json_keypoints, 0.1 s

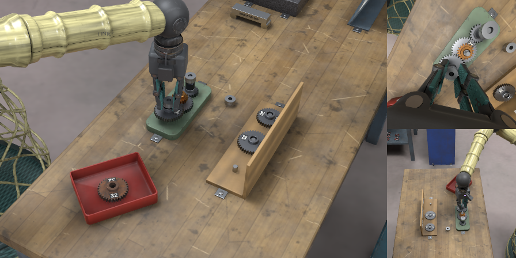R 739 80 86, 0 0 -100, 93 38 0, 24. Base. Camera 1271 -795 1042, -33 61 -72, 87 49 2
{"arm": {"points": [739.0, 80.2, 206.4, 718.1, 71.8, 86.5, 759.2, 88.4, 86.3]}, "base": [0.0, 0.0, 0.000]}

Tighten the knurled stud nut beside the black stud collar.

{"arm": {"points": [738.5, 81.6, 206.2, 721.1, 82.4, 86.2, 755.7, 79.1, 86.2]}, "base": [0.1, 0.0, 0.000]}
